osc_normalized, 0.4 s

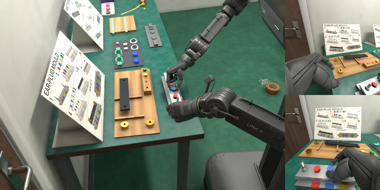R 408 -110 59, 10 64 -76, 99 -15 0, 6, tips 13 26 104, 14 51 105, 6 38 53, -8 35 47, -18 35 43. L 419 111 153, 8 -65 -75, -99 -13 1, 18, tips 12 -18 104, 13 -61 106, 5 -36 62, -9 -34 55, -18 -33 50. Base. Camera 494 777 812, 4 -75 -66, -100 1 -7

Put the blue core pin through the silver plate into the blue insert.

[-0.005, -0.001, -0.008, 0.000, 0.000, 0.000, 1.00, 0.000, 0.000, 0.000, 0.000, 0.000, 0.000, 0.000, 0.000, 0.000, 0.000, 0.000, 0.000, 0.000, 0.000, 0.000, 0.000, 0.000, 0.000, 0.000, 0.000, 0.000, 0.54, 0.000, 0.000, 0.000, 0.000, 0.000, 0.000, 0.000, 0.000, 0.000, 0.000, 0.000, 0.000, 0.000, 0.000, 0.000, 0.000, 0.000, 0.000]
